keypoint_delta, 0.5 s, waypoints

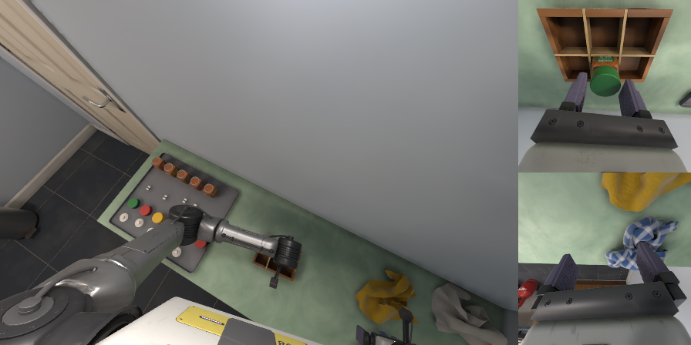R 358 712 -266, 0 100 0, 97 0 -26, 94. L 85 778 -19, 0 100 0, -84 0 55, 53. Base. Head 15 69. Camera 883, 0 93 36, 100 0 0

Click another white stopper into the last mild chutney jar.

R500500500501500499501500499 L411480511489500477507500519 B500500500 E500500
